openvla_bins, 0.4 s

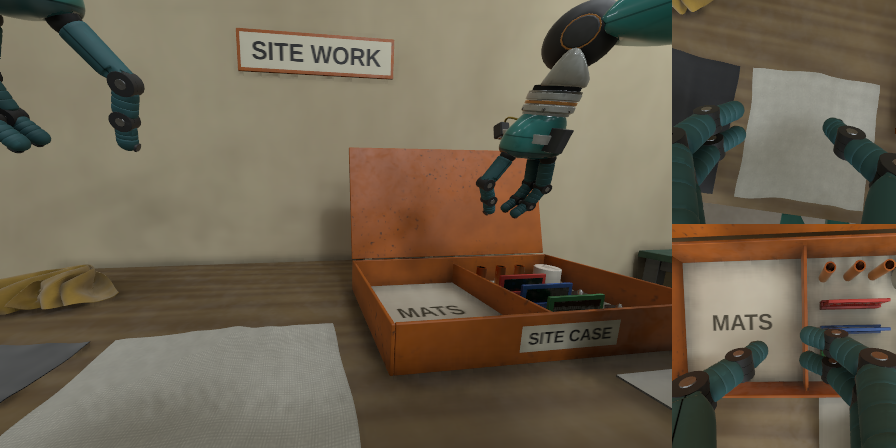R 293 -31 403, -6 87 49, 99 -1 14, 26, tips 0 -22 145, 12 21 147, -12 20 146. L -255 -89 223, -8 84 53, 98 -4 22, 65, tips 0 42 145, 12 -40 147, -12 -40 146. Base. Head -12 8. Camera 247, 0 -99 -14

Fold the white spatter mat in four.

128 128 128 128 128 128 51 128 128 128 128 128 128 128 128 128 128 128 128 128 128 128 132 128 128 128 128 128 128 128 128 128 105 179 120 128 128
